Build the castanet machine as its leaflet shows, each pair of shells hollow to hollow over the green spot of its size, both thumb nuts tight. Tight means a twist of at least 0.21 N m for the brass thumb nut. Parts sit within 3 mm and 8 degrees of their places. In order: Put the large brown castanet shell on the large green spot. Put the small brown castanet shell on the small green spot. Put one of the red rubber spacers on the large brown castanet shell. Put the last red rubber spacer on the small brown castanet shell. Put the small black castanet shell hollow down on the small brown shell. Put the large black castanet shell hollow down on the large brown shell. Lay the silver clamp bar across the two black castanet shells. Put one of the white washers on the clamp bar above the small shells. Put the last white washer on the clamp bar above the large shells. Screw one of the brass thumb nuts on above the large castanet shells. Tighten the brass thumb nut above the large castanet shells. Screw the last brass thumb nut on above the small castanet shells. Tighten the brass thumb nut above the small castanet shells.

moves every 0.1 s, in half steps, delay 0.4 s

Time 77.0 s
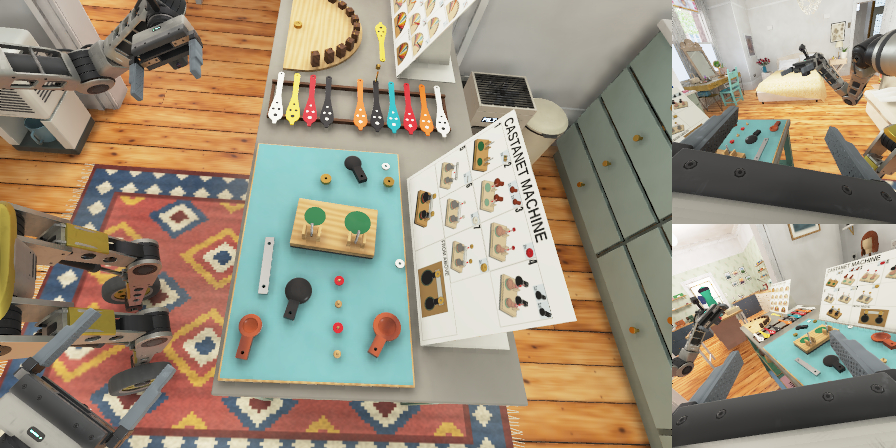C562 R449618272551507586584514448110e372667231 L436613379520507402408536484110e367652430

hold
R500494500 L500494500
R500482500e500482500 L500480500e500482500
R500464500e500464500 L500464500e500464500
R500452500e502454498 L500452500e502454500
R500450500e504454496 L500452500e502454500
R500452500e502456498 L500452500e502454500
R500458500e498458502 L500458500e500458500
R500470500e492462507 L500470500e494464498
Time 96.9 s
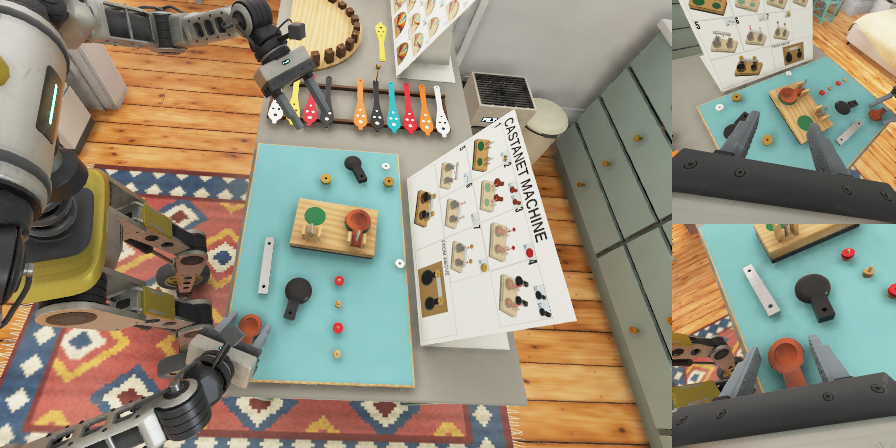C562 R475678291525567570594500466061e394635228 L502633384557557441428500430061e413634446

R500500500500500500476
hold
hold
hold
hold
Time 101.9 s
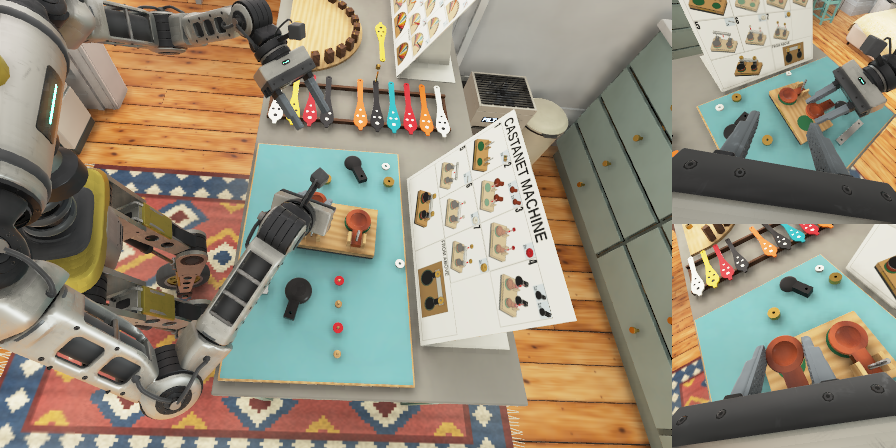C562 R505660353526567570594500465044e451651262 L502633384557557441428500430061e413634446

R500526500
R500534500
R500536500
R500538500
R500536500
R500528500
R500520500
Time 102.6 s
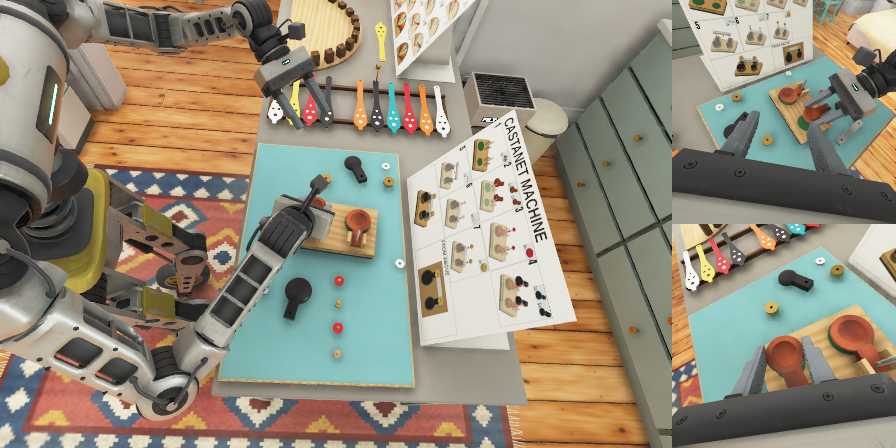C562 R505666354526567570594500465044e449651262 L502633384557557441428500430061e413634446

R500510500
R500504500
hold
hold
R500500500500500500514
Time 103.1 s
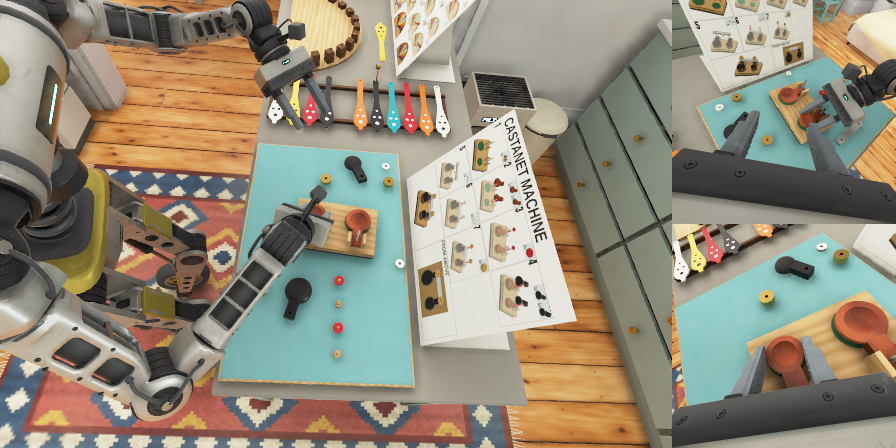C562 R505673354526567570594500465044e446653262 L502633384557557441428500430061e413634446

R500500500500500500510
hold
hold
hold
hold
R500482498e500502504
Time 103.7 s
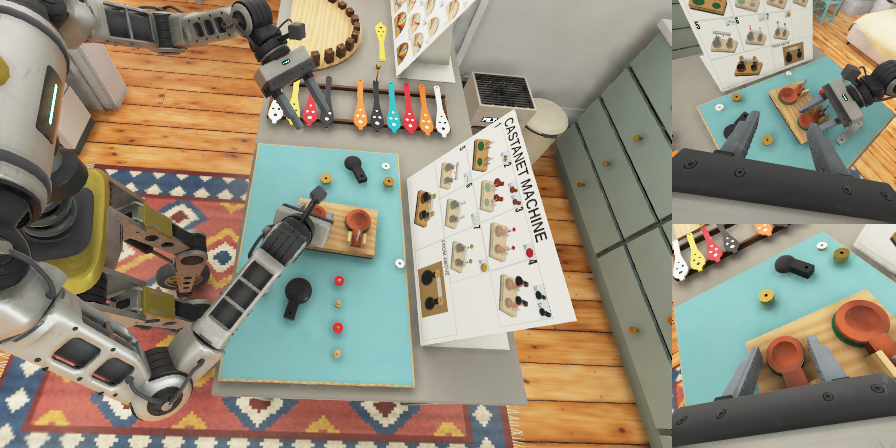C562 R505674354526567570594500465054e446653262 L502633384557557441428500430061e413634446

R500462496
R505444490498502502500
R511438479494508504500
R521444457479524509500
R528458438465540518482
R533474424460548524500
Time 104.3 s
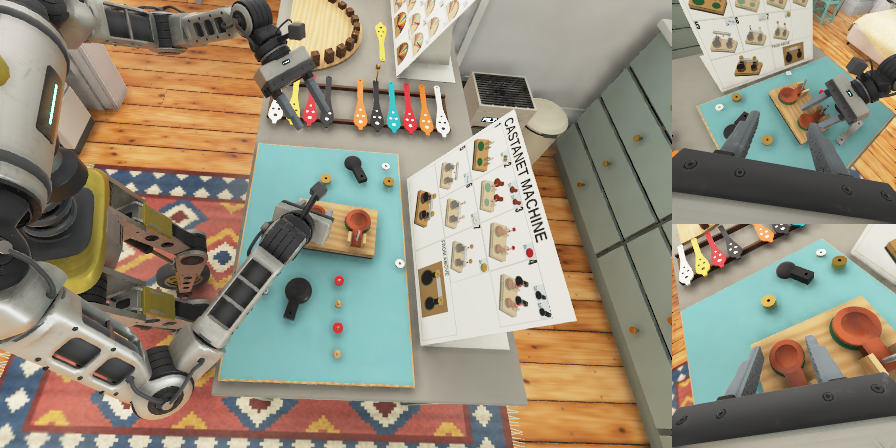C562 R505668353526567569594500465054e447653262 L502633384557557441428500430061e413634446

R533490416460548529500
R532504414464548534500e552452501
R529512416466550536500e555438486
R525526419467550538500e549434479
R521538427473546538500e539444486
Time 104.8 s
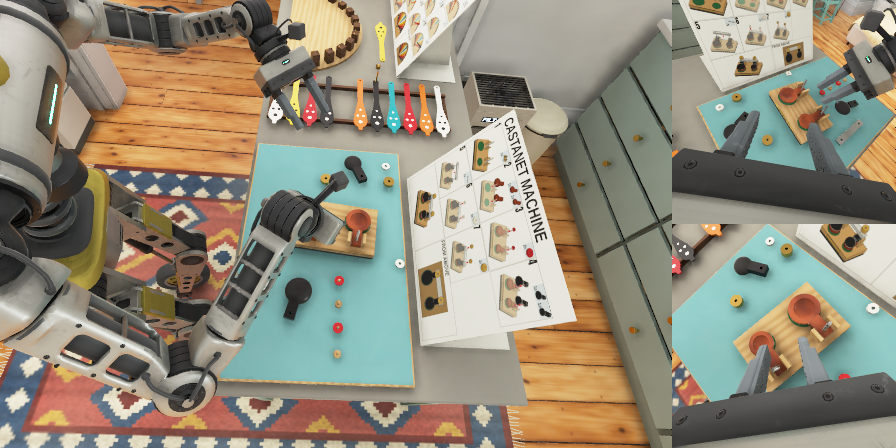C562 R512657338532585542579500439036e457646263 L502633385557557441428500430061e413634446

R513546447480540535500e528458494
R506550468486532527500e518476505
R503544484493518516500
R500536494498506506500
R500522498
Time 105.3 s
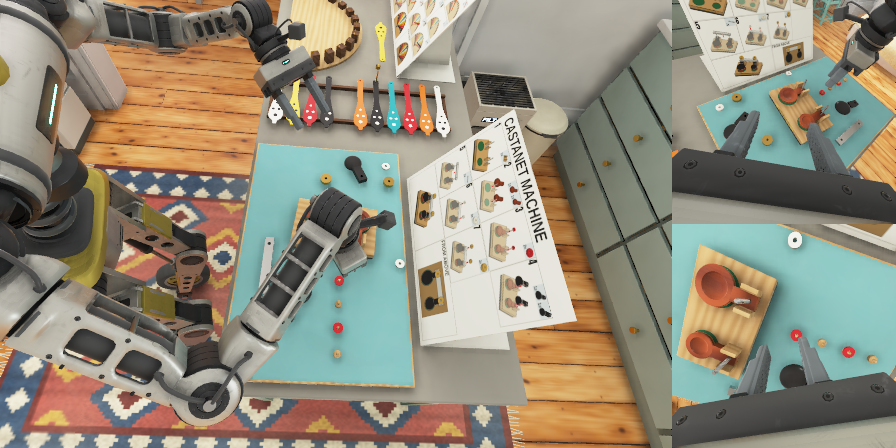C562 R519663317510599506546501411036e470632261 L502633384557557441428500430061e413634446

hold
hold
hold
R500500500
R500502500
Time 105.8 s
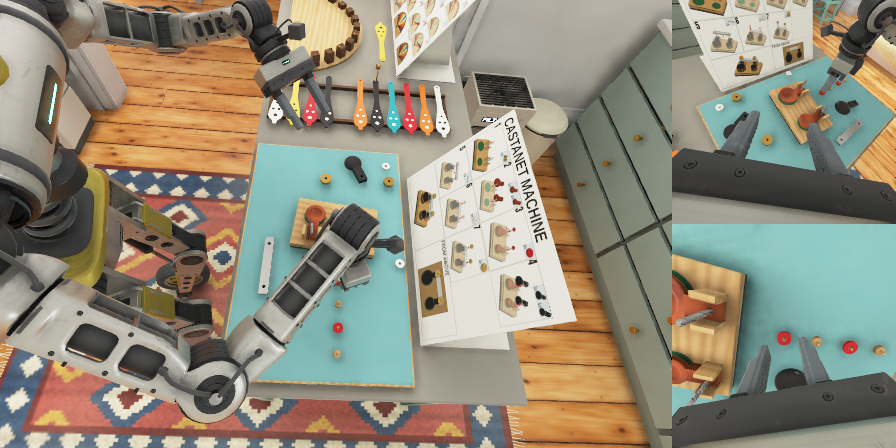C562 R519672314500600500535500406036e472630262 L502633384557557441428500430061e413634446

R500512500
R498522500
R498530500
R498530500500500500488
R498524500
R500518500
R500510500
hold
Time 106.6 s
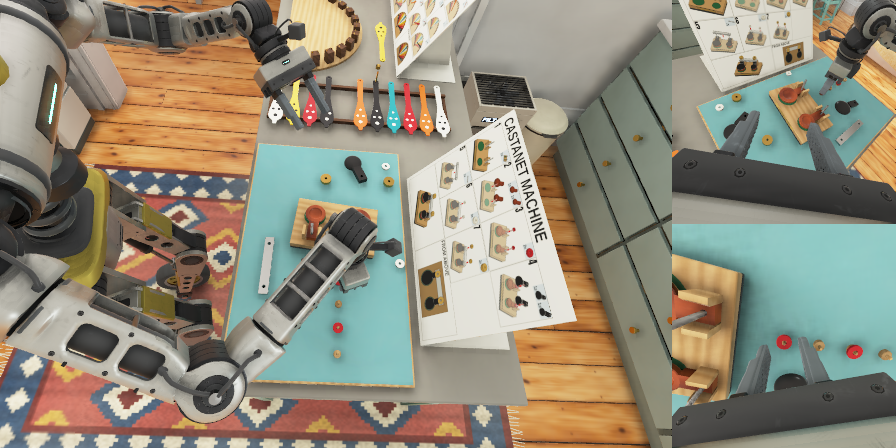C562 R519676314500600500535500406036e471631261 L502633384557557441428500430061e413634446

hold
R500500500500500500496
hold
hold
hold
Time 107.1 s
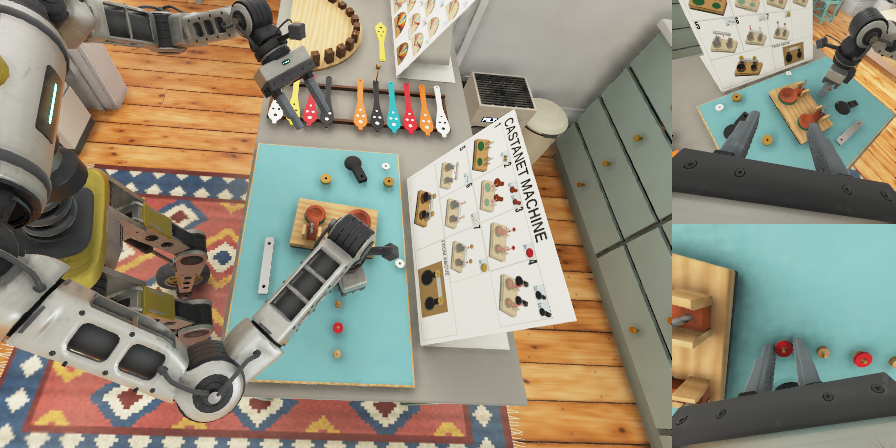C562 R519680314500600500535500406024e470632262 L502633384557557441428500430061e413634446

R500500500500500500494
hold
hold
hold
hold
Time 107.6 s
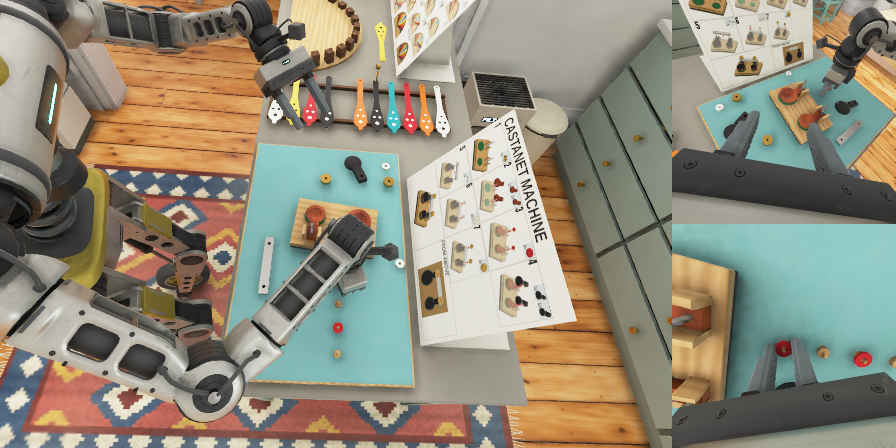C562 R519680314500600500535500406020e470632262 L502633384557557441428500430061e413634446

hold
R500484500
R500468502
R503452508500506500500
R505444516500512500500
R510440535500526500500e529470524
R513438551500538500500e540452535
R516440559500542502500e541444541
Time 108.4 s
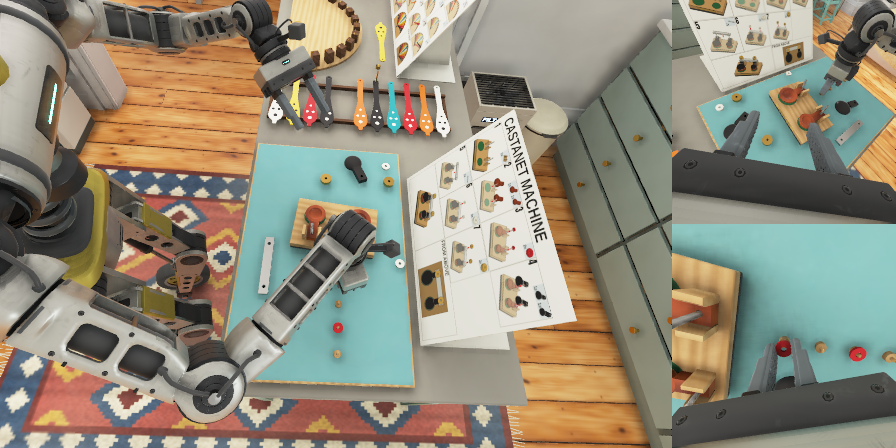C562 R519676314500600500535500406019e471631261 L502633384557557441428500430061e413634446

R516446559500542500500e535446544
R515466553500536500500e525458542
R511486547500528500500
R508506531502518500500
R505518512
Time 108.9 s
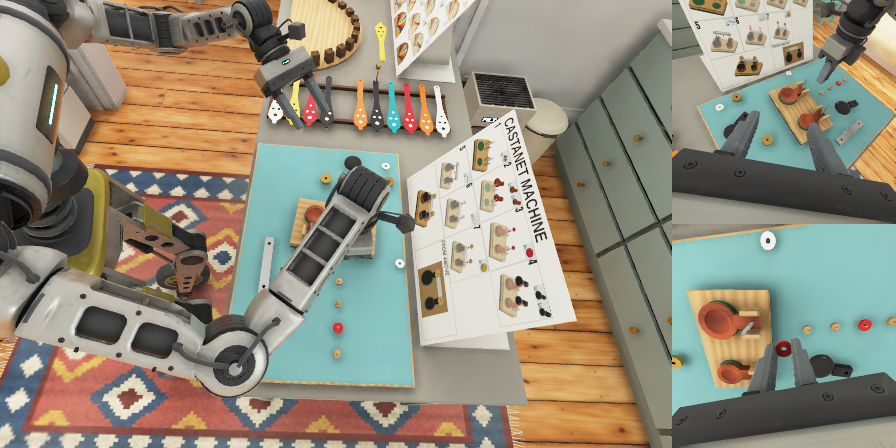C562 R522660326500600500506500400019e479621269 L502633384557557441428500430061e413634446

R502516502500502500500
R500506500
hold
hold
hold
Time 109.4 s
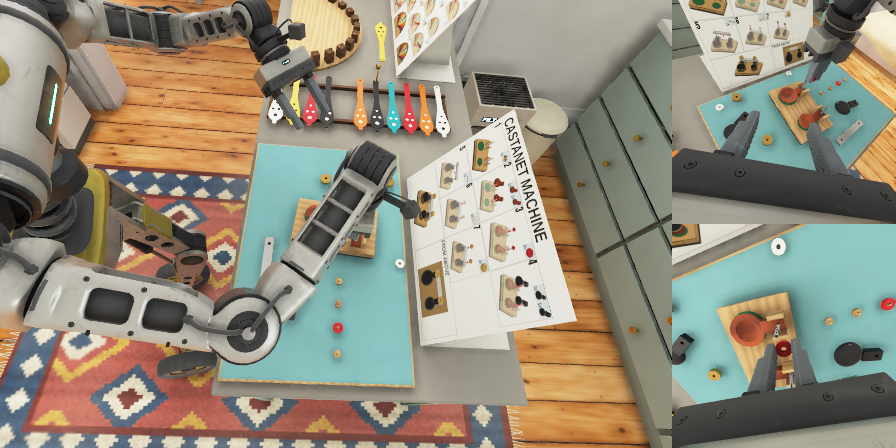C562 R524659334500600501488500401019e482616277 L502633384557557441428500430061e413634446

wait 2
R508502503
R516504507
R516504507
R512506505
R508506503
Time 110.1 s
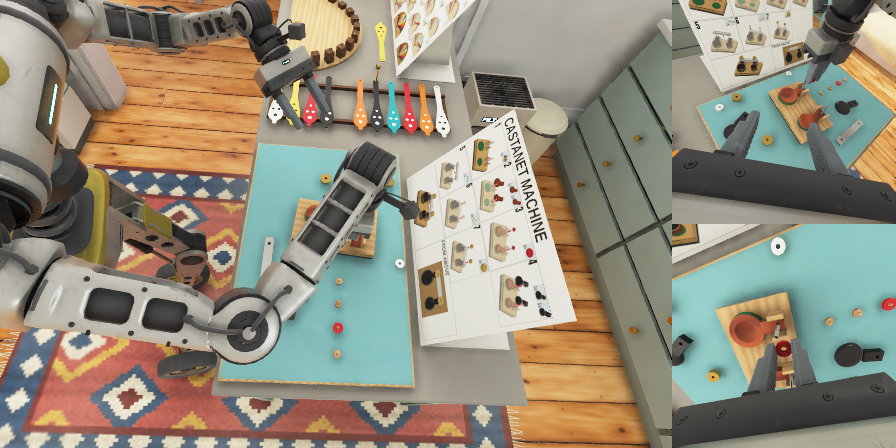C562 R525660334500600500488500401019e482617277 L502633384557557441428500430061e413634446

R504506502
R500506502
R498508500
R500508500
R500508498
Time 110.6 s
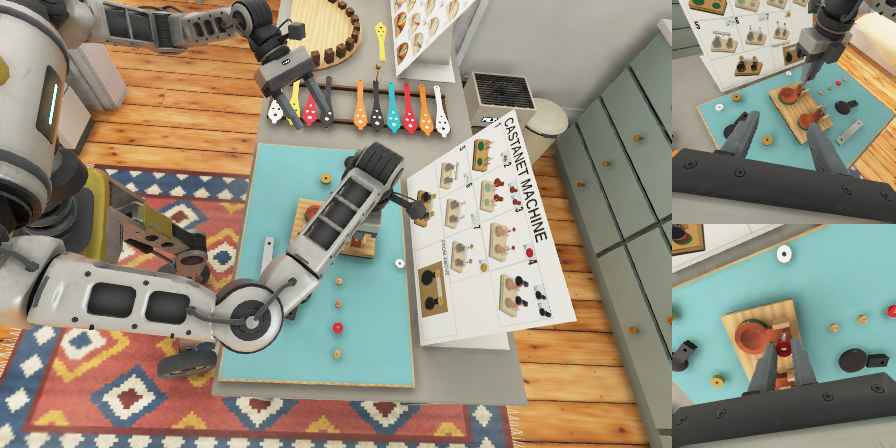C562 R528661336500600500488500401019e483616280 L502633384557557441428500430061e413634446

hold
hold
hold
R500514500
R500528500
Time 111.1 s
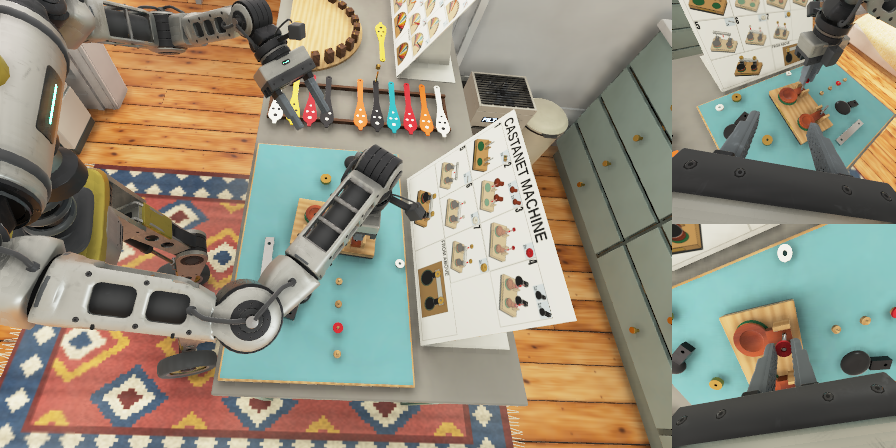C562 R528663336500600500488500401019e482617280 L502633384557557441428500430061e413634446

R500536500
R500536500
R500530502
R500522502
R500510500
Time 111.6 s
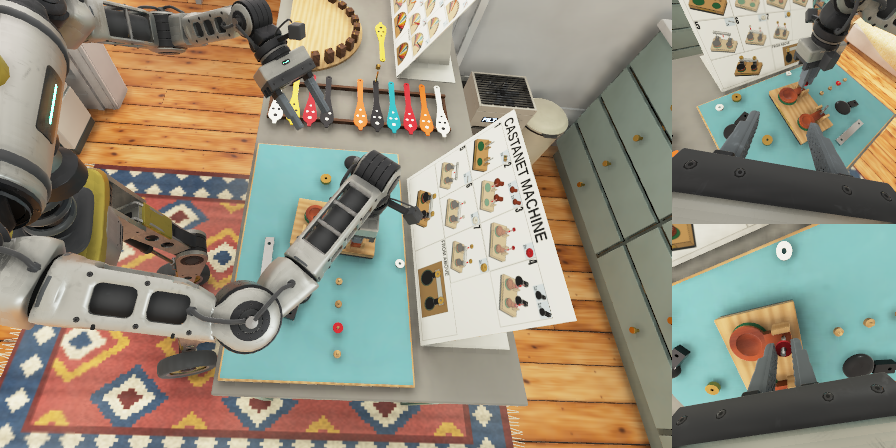C562 R528667336500600500488500401019e482618280 L502633384557557441428500430061e413634446

hold
hold
R500500500500500500515
R500500500500500500507
hold
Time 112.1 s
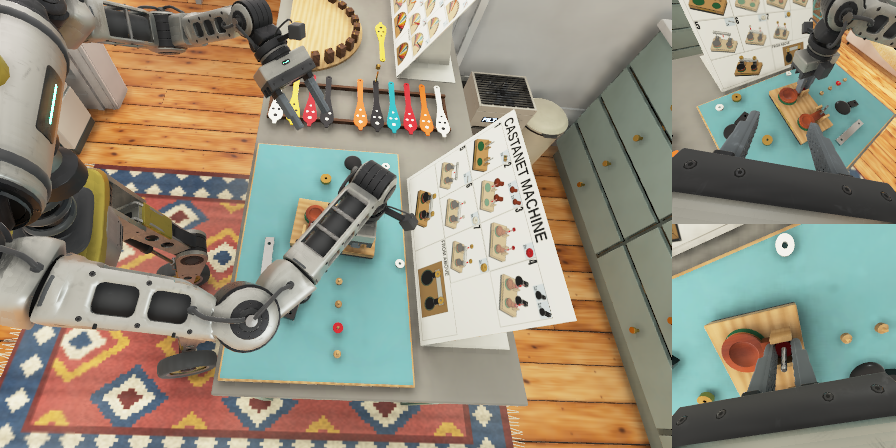C562 R528672336500600500488500401019e481620281 L502633384557557441428500430061e413634446

hold
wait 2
R500484500
R500464500
R502442500
R500434496
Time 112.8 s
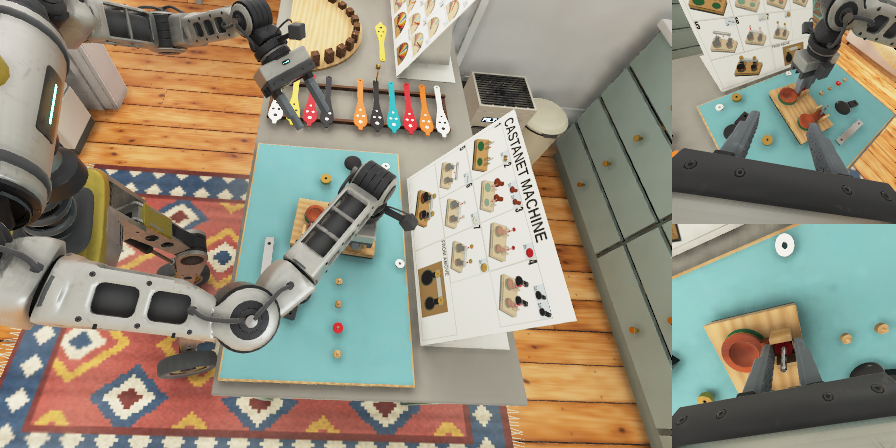C562 R528673336500600500488500401026e481620281 L502633384557557441428500430061e413634446

R494440472500504500500
R488458441500508500510
R483488417500514500500
R482516407500518500500
R482532405500518502500
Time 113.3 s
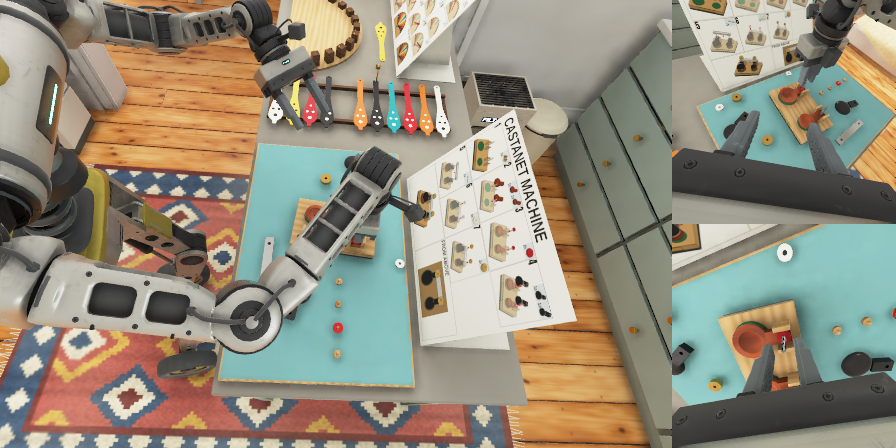C562 R528662336500600501488501401026e483616280 L502633384557557441428500430061e413634446

R482534405500518502500
R482534407500518500500
R482534411500518500500
R485534423500516500500
R488532437498512502500
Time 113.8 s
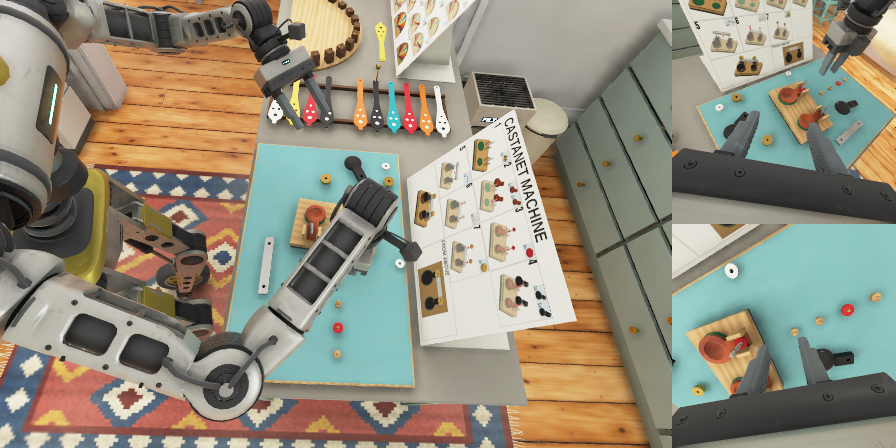C562 R524660315500600501475501403036e478618260 L502633384557557441428500430061e413634446

R493530457498508502500
R496526476500506500500
R497516488
hold
hold
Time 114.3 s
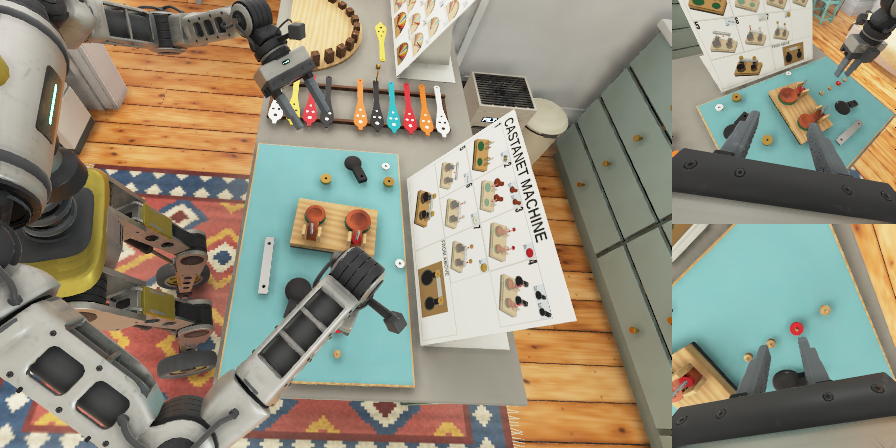C562 R519669293500600500461500408036e467619243 L502633384557557441428500430061e413634446

hold
hold
hold
R500500502
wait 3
R500512500
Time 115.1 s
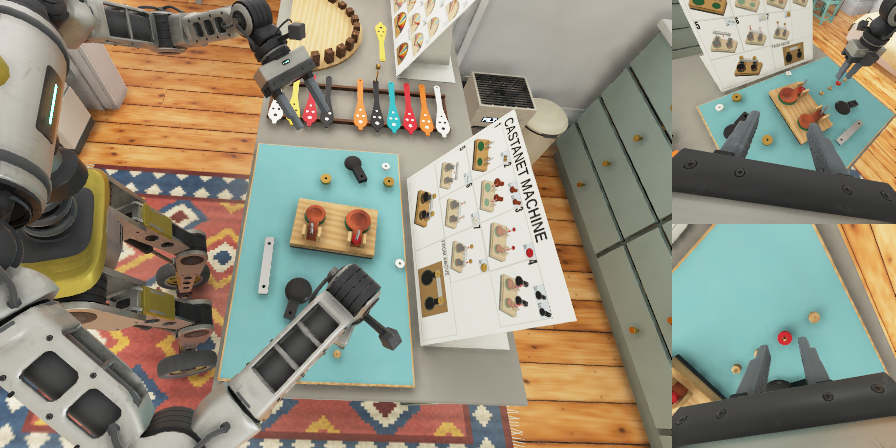C562 R519672289500600500459500409036e465620241 L502633384557557441428500430061e413634446

R498524500
R498530500
R500528498500500500488
R500524500
R500518500
R500510500
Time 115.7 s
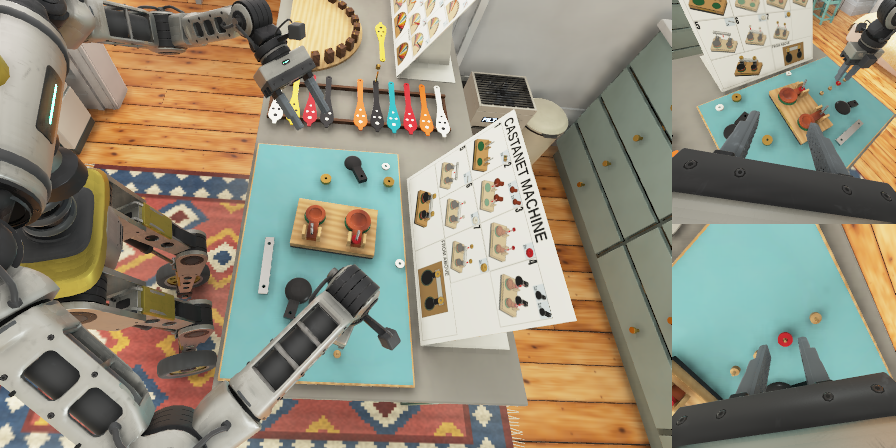C562 R518675290500600500459500409036e465620241 L502633384557557441428500430061e413634446

hold
hold
R500500500500500500496
hold
hold
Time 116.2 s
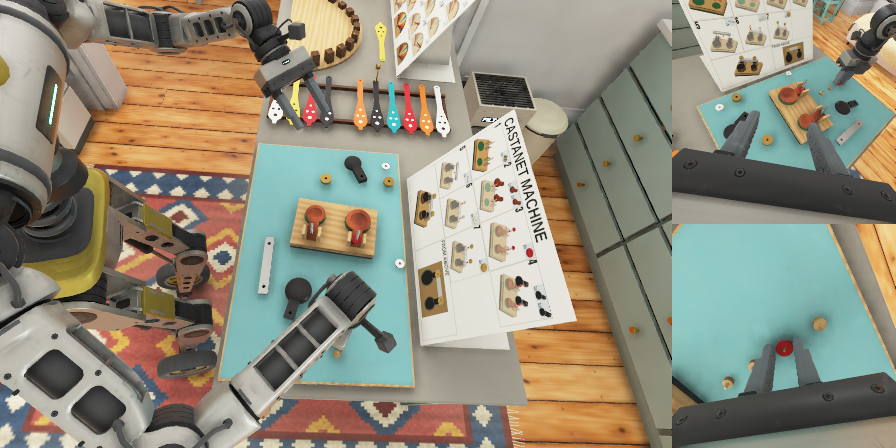C562 R518680289500600500459500409024e465622241 L502633384557557441428500430061e413634446

hold
R500500500500500500494
hold
hold
hold
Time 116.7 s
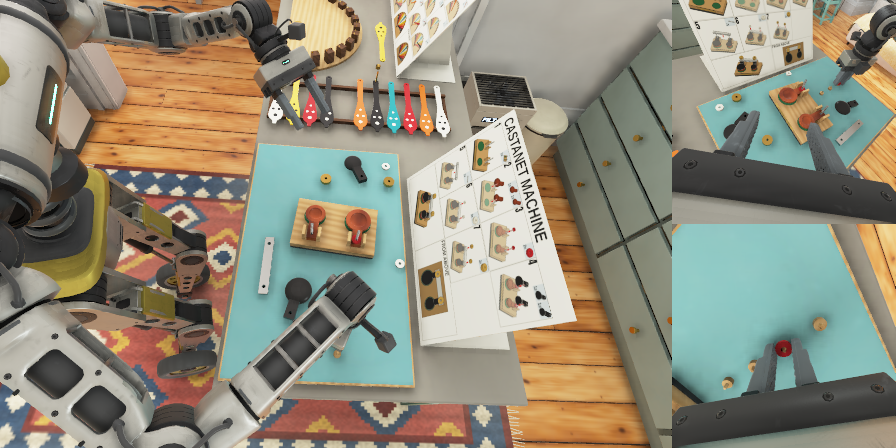C562 R518680289500600500459500409020e465622242 L502633384557557441428500430061e413634446

R500484500
R498466502
R495454514500498500500
R488454529500496500500
R481460553500490500500
R471466574500486500500
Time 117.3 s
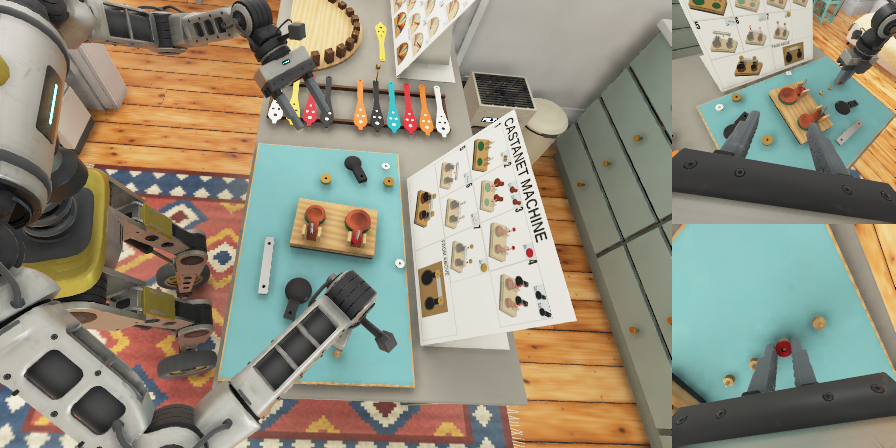C562 R518678290500600500459500409019e465622241 L502633384557557441428500430061e413634446

R466470586500484500500
R464472590500484502500
R466474590500484502500
R466474588500484500500e533492554
R466474586500484500500e535476550
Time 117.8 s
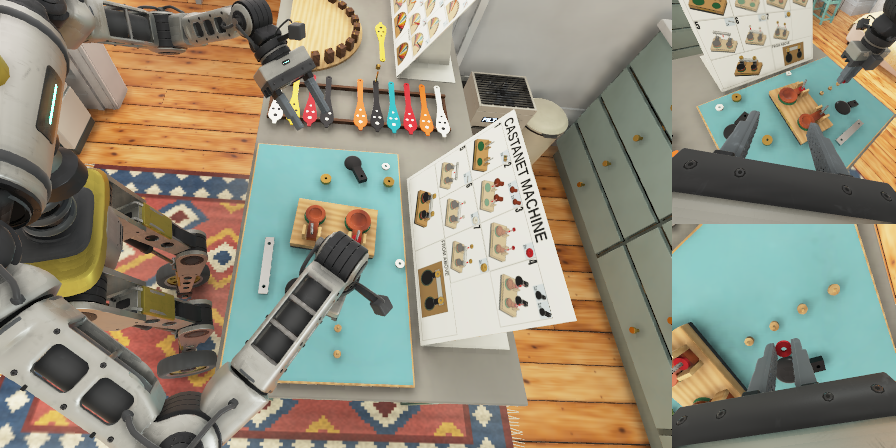C562 R513667302501600500466500406019e468620245 L502633384557557441428500430061e413634446

R469476580500484500500e533472552
R474482568500486500500
R478490557502490500500e517488541
R483500541502494500500e512488527
R490506525500496500500e507492516
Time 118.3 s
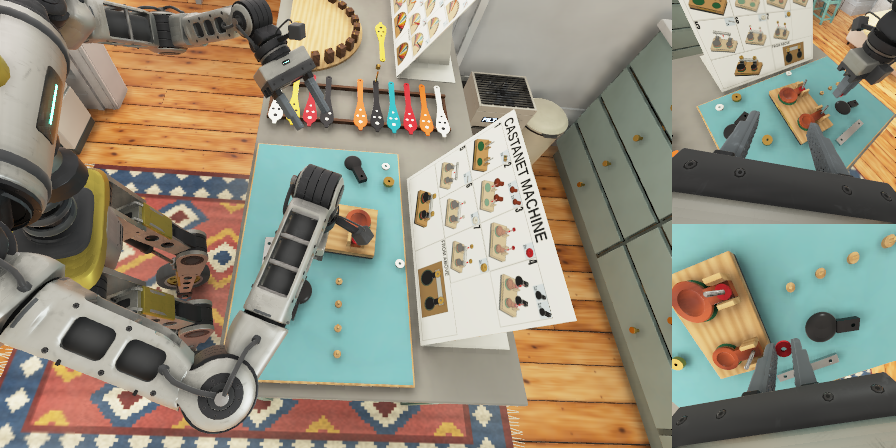C562 R504660326500600500481500402019e477619259 L502633384557557441428500430061e413635446

R495506512e503494508
R498502504
hold
hold
hold
